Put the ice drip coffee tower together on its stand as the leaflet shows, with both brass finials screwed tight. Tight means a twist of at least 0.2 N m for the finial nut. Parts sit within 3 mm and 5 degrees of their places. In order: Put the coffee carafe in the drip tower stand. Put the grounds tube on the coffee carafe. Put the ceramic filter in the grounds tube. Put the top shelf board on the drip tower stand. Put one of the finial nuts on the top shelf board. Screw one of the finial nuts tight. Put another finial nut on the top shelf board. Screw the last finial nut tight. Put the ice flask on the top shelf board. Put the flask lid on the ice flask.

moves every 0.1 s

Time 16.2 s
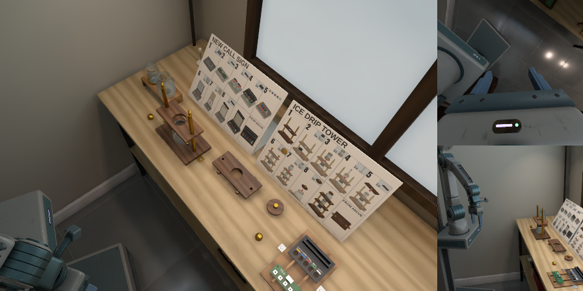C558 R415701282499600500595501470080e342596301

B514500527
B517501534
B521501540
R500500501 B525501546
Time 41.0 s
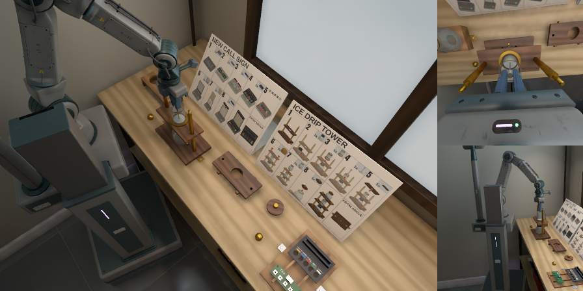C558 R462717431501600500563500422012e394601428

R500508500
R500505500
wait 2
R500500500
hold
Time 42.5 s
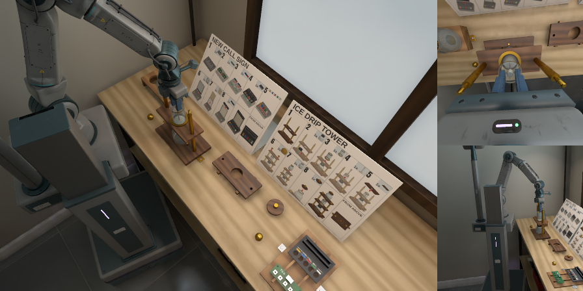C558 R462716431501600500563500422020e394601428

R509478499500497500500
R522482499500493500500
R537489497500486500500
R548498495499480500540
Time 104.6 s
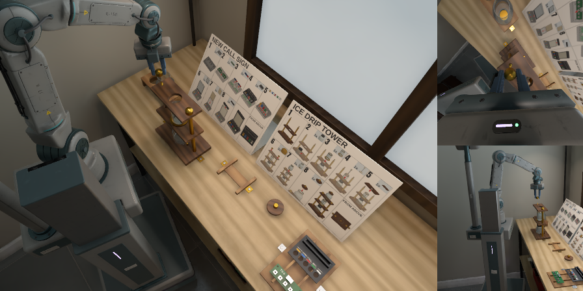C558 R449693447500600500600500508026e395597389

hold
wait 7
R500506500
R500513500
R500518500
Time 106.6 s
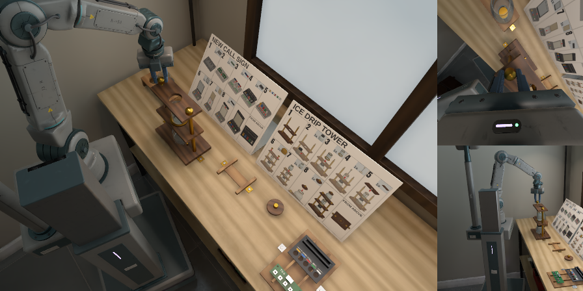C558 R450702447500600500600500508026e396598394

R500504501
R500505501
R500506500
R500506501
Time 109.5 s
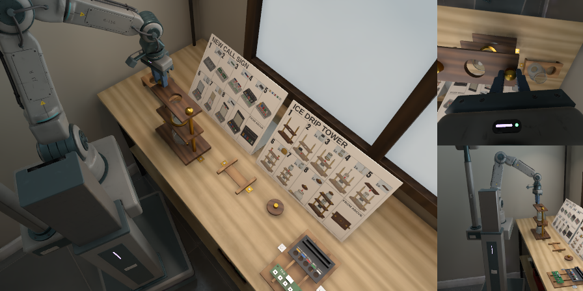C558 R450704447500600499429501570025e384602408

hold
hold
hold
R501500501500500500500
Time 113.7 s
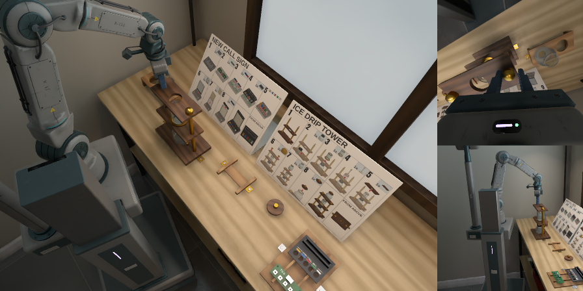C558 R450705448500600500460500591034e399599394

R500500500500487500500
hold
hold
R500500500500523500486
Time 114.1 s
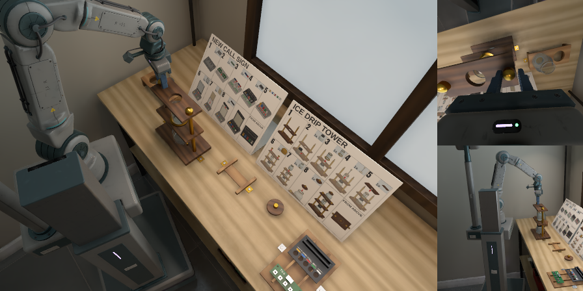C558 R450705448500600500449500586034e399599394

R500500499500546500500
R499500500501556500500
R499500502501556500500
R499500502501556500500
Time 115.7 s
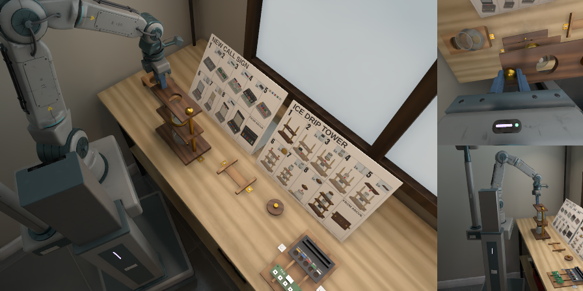C558 R449706447500600499547499412026e395599397

R501498503501556500500
R501498502501556500500
R501498502501557500500
R501498501501557500500
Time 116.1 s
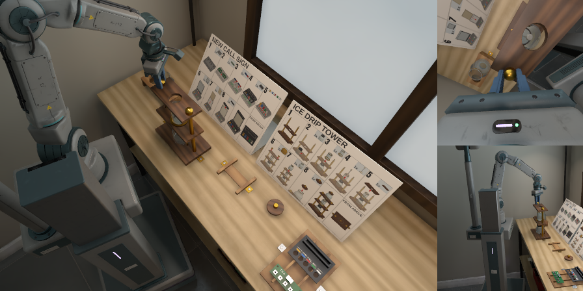C558 R449706447499600499468499405026e394599399

R501498501501556500500
R501498500501556500500e492501506
R501498500500556500500
R500497499500556500500
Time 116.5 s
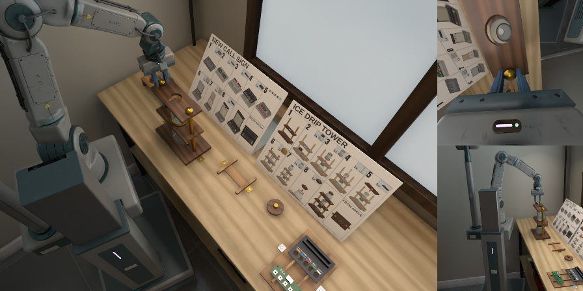C558 R449706447499600500409499459026e391600402

R500497499500556500500
R500497499500556500500
R499497499500556500500
R499497498500556500500
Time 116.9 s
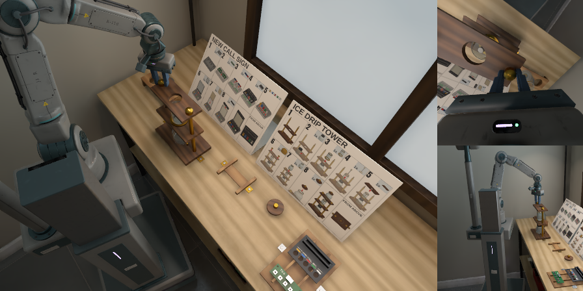C558 R450706447500600500408500539026e387601405

R499498498500553501500e477510524
R498497498500534500500
R498497499
hold
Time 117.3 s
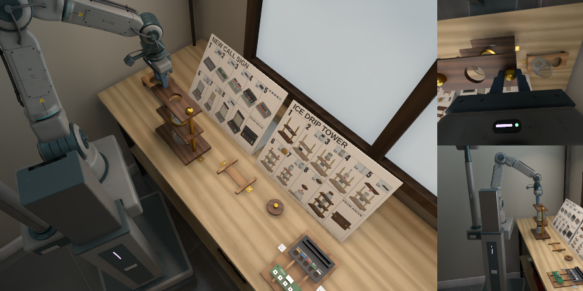C558 R450705447501600500438500579026e381604412

hold
R499500499500500500500
hold
hold
hold
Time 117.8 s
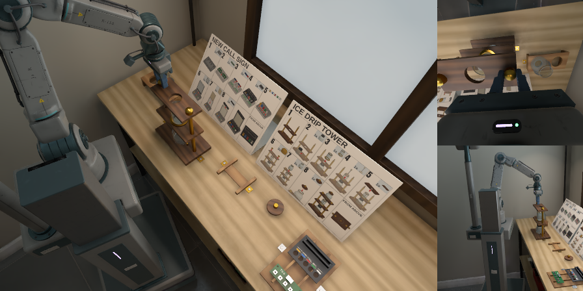C558 R450705447501600501439500579026e381604412

R498498499499476501510e501500499
R497497499499453501509
R498498500499444500500
R501499499500444500500e519491478
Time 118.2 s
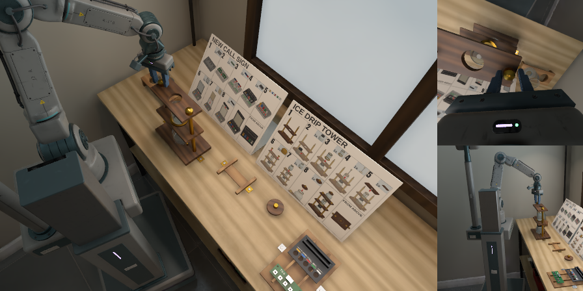C558 R449705447500600500407500537035e384602408

R501500500500444500500
R500499500500444500500
R499499500500444500500
R500499500500444499500
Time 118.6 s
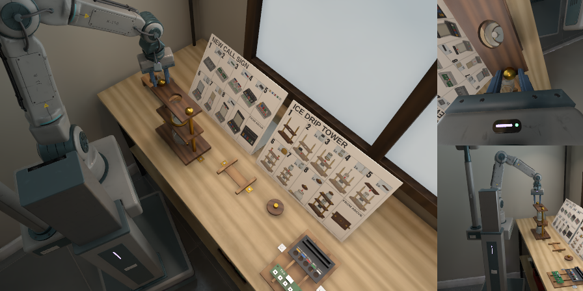C558 R449705447500600500410500457035e390600402

R500500500500444499500
R500500500500444500500
R500500500499444500500
R500499500500444500500
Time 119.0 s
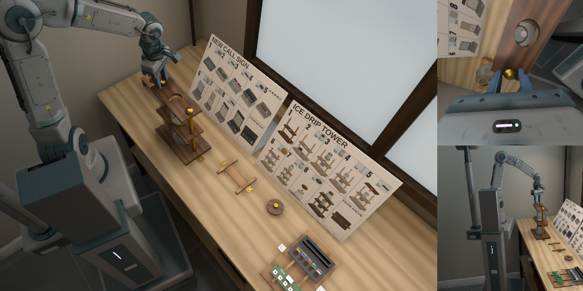C558 R449705447500600500470500405035e392599399

R499499500500444500500
R499500499500444500500
R500500500499444499500
R500500500499444499500
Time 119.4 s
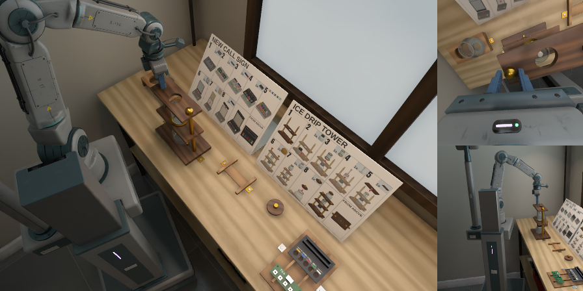C558 R449705447500600500549500413035e394599397

R500499500500444500500
R500499500500444500500
R500499500500444500500
R500500500500444499500
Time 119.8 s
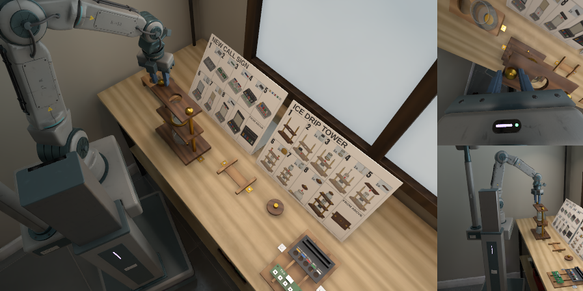C558 R449704447500600500597500476035e395599396

R500500500500444499500
R500500500499444499500
R500500500499444500500
R500500500500444500500
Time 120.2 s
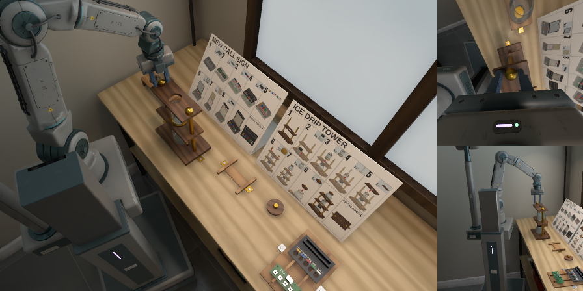C558 R449704447500600500584500555035e396599395

R500500500500444500500
R500499499500444499500
R500499500500444499500
R499500500500444500500
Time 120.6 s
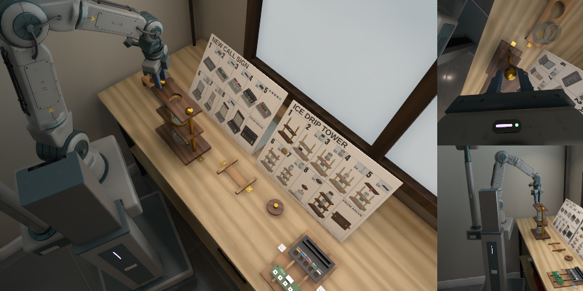C558 R449704447500600500517500599035e397598394

R500500500499444500500
R500500500500448499500
R500499500500467499500
R500499499500487500500
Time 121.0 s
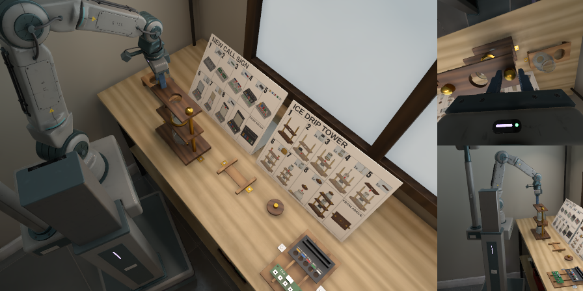C558 R449704447500600500451500587035e397598393

R500500500
hold
R500500500500504500485
R500500500500523500500
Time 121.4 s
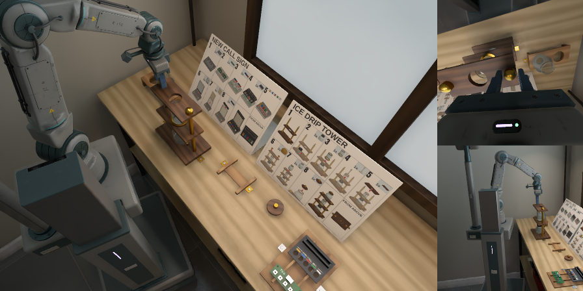C558 R449704447500600500450500587035e398598393

R500500500500543500500
R500500501500554500500
R500500500501556501500
R500501500501556501493
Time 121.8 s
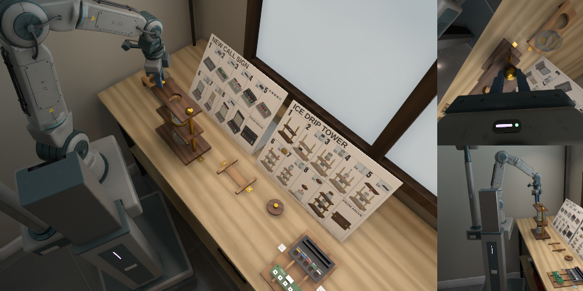C558 R449704447500600500519500598026e397598394

R500501499500555500504
R500501499500555500500
R500501499500555501500
R499501499500556501500
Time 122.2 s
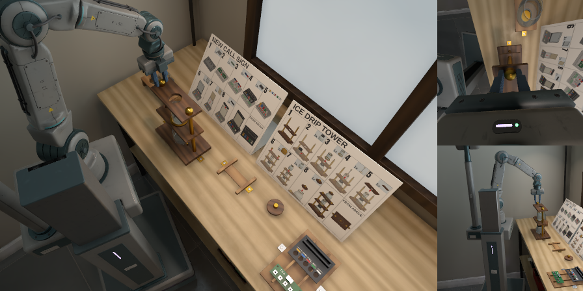C558 R449704447500600500584500555026e396598394

R499501498500556500500
R499501498500556501500
R499501498500555501500
R498502498500555501500
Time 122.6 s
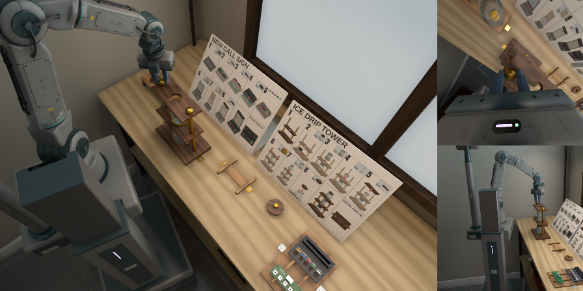C558 R450704447501600500597500477026e396599395

R498502498500555501500
R498502498500556501500
R497502498500556502500
R497502499500555502500
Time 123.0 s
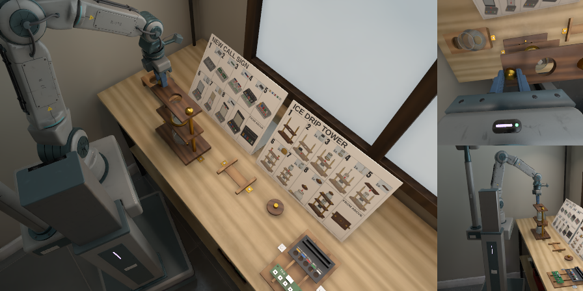C558 R450704447501600500550500413026e395599396

R497502499500555502500
R497502499500556501500e494501507
R497502500500556501500
R497502500500555501500
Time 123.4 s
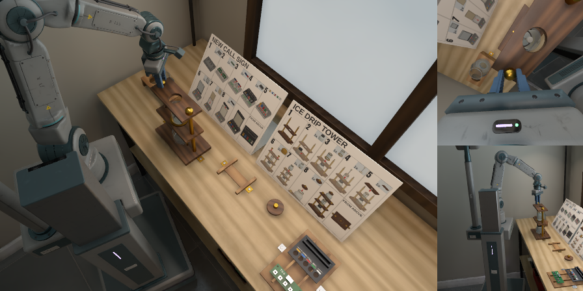C558 R450704447500600500472500404026e393599399

R497503501501555501500
R498503501501555501500
R498503501500555501500
R498503501500555501500
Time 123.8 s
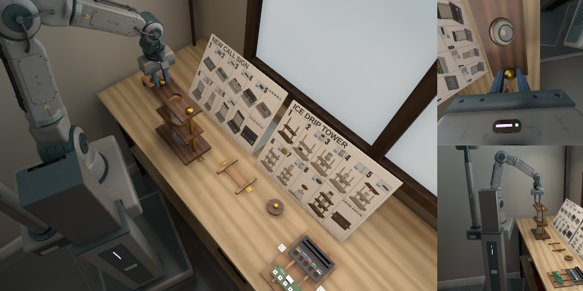C558 R450704447500600500411500454026e390600401

R498503502500556500500
R499503502500556500500
R499503502500555500500
R499504502501555500500e484508520
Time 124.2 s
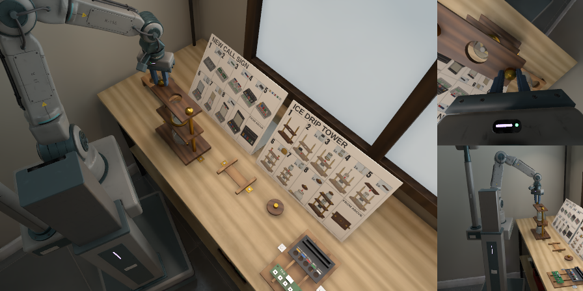C558 R450704447500600499405500533026e386601406

R499504502501552500500e480511525
R500504502500533500500e484510521
R500504501500513500500e493505511
hold
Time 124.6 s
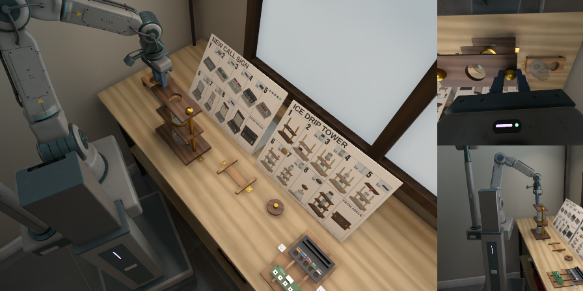C558 R449704447500600500433500574026e380604413

hold
R500500501500500500500
hold
hold
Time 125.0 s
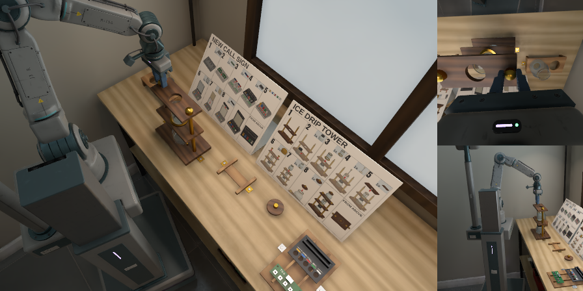C558 R449704447500600500434500575026e380604412

hold
R500500500500500500500
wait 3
R500500500500495500510
R500502501500476500509
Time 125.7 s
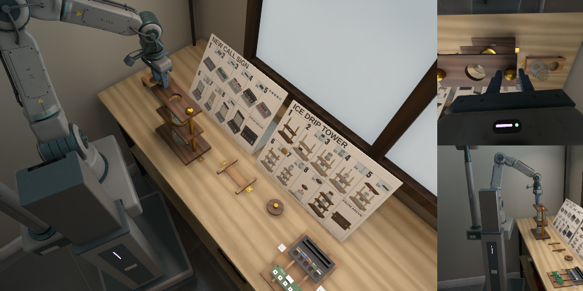C558 R449704447500600500429500570035e380604412

R501503501500456500500
R501502500500446500500
R500501500500445500500
R499500500500445500500
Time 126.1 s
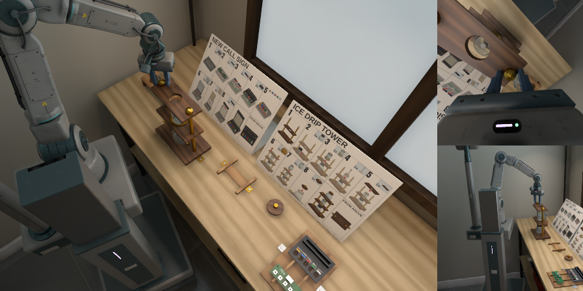C558 R449705447500600500400500501035e386601406

R500500500500445500500
R501500500500445499500
R500500500500445499500
R499500500500445500500
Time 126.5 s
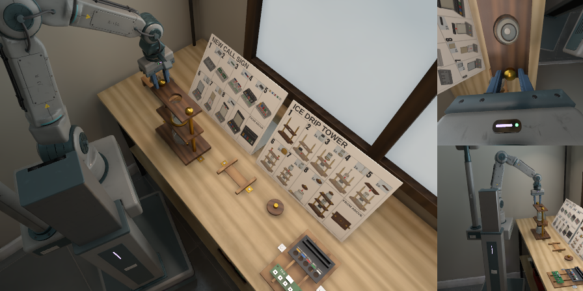C558 R449705447500600500430500428035e391600401

R500500500500444500500
R501500501500444500500
R500500500499445500500
R500500500499445499500
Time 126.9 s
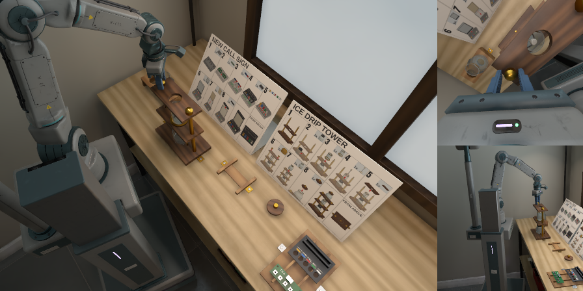C558 R450705447500600500504500400035e393599399

R500500500500445499500
R500500500500445500500
R500500500500445500500
R500500500500444500500
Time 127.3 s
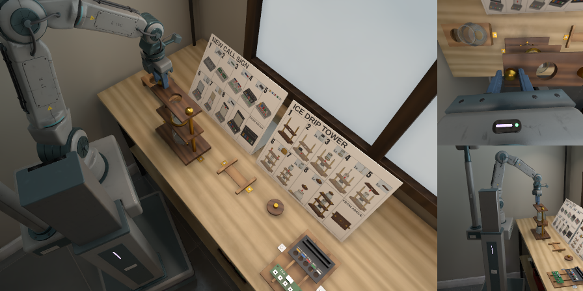C558 R450705447500600500575500434035e395599397

R500500500499444500500
R500500500499445499500
R500501501500445499500
R500501500500445500500
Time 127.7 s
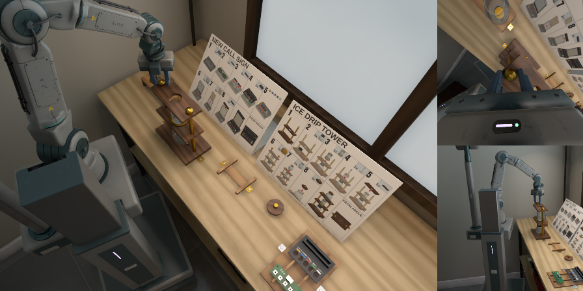C558 R450706447500600500600500508035e396599396

R501500500500444500500
R501500500500444500500
R500500500500445499500
R500500500500445499500
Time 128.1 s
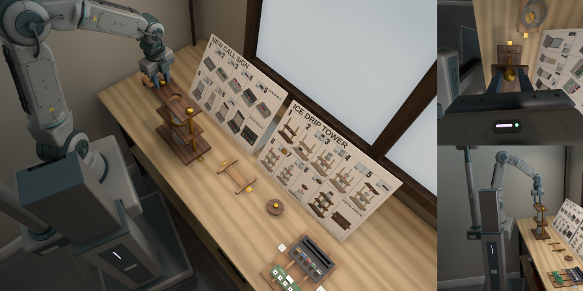C558 R450706447500600500563500578035e397599396

R500500500500445499500
R500500500500444500500
R500500500499444500500
R500500500499445499500
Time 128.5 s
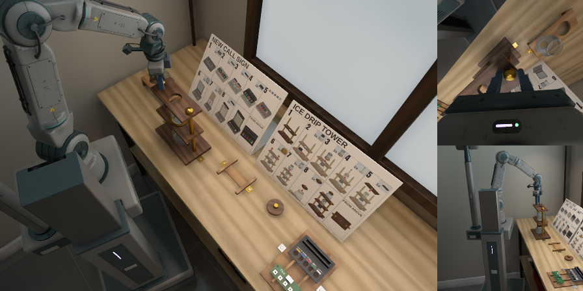C558 R450706447500600500486500599035e398599395

R500500500500449499500
R500500500500467500500
R500500500500487500500
hold
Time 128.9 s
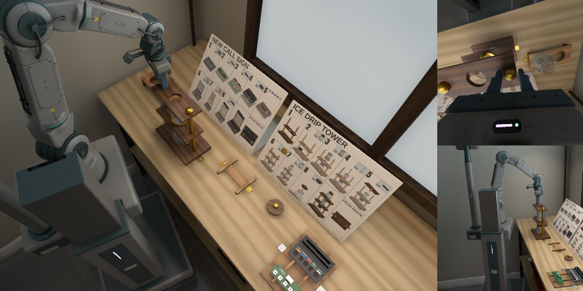C558 R450706447500600500449500586035e399599394

hold
R500500500500524500485
R500500500500546501500
R499500501501556501500
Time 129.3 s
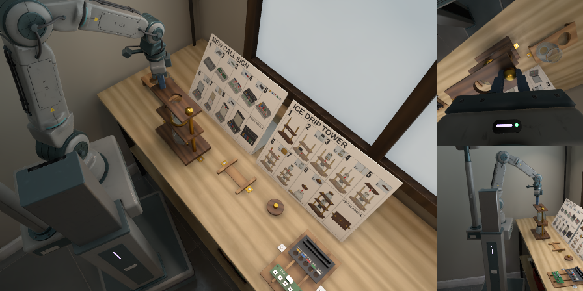C558 R450706447500600499489501599025e398599395

R499500501501557500500
R499500501501557500494
R499500501501557500500
R499500501501557501500
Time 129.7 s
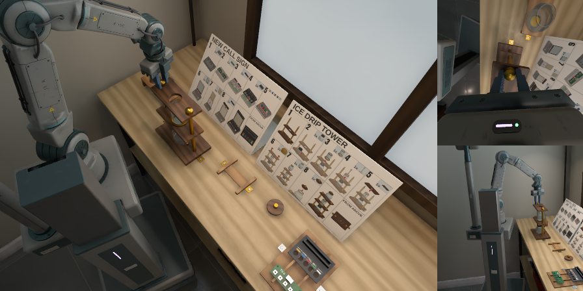C558 R450706447500600499566500575025e397599395

R499500502501557501500
R500500502501557500500
R500500502501557500500
R500500502501557500500
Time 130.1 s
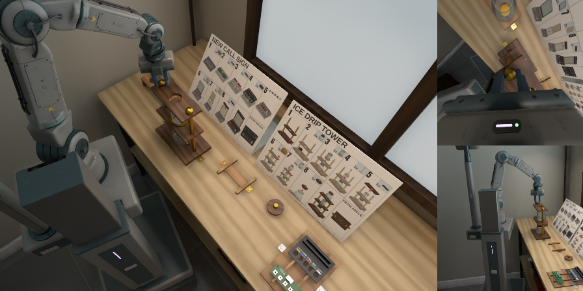C558 R450706447500600500600500503025e397599396

R500499502501557500500
R500499502501557500500
R500499502501557500500
R501499502501557500500
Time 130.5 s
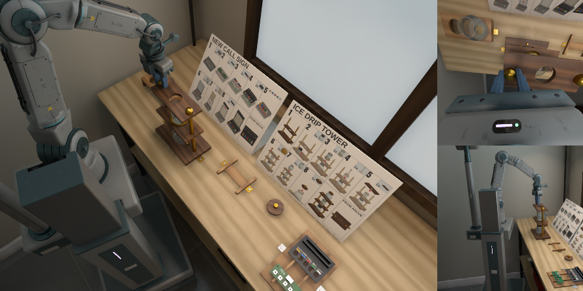C558 R449706447500600499570499428025e395599397

R501499502501557501500
R501499502501557500500
R501499501501557500500
R501499501501558500500e493501506
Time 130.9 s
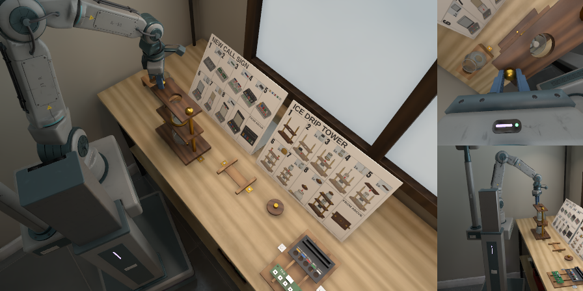C558 R449706447500600499494499400025e394599399

R501499501501558500500
R501499500501557500500
R501499500501556500500
R501499500501556500500
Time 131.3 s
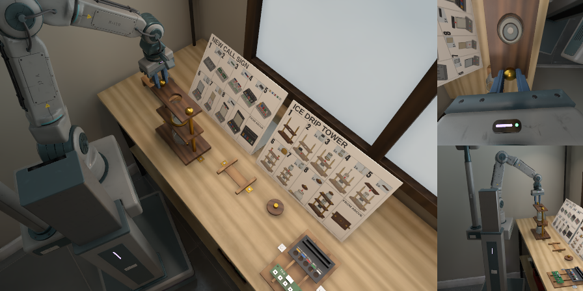C558 R449706447499600500422499437025e391600402

R501499499501557500500
R500499499500557500500
R500499499500557500500
R500499499500557500500
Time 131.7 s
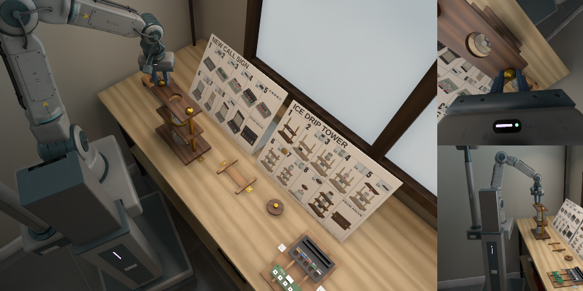C558 R450706447500600500401500515025e388601405

R499499499500556500500
R499499498499556501500e479510523
R499499498499553501500e470519537
R499499498500534500500e475517531
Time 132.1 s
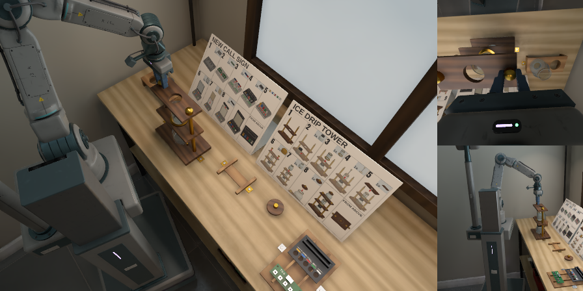C558 R450706447500600500440500580025e379605415

R498499499500513500500
hold
hold
R499500500500500500500
